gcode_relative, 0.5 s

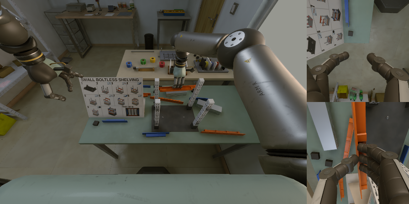R 672 -160 941, -11 -1 -99, -99 -9 11, 0, tips 0 -7 144, 23 7 146, 0 7 146, -23 7 146. L 433 371 1119, -1 0 -100, -100 5 1, 34, tips 0 27 145, 23 -102 129, 0 -25 146, -23 -101 131. Base. Head 0 52. Camera 132 2 1442, 62 0 -79, 0 -100 0

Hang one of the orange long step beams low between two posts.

T1 G91 G1 X-14.4 Y7.8 Z-31.9 A-0.2 B0.9 C-2.0 S0.0
T2 G91 G1 X-0.3 Y-0.2 Z0.2 A0.0 B0.0 C0.0 S34.3
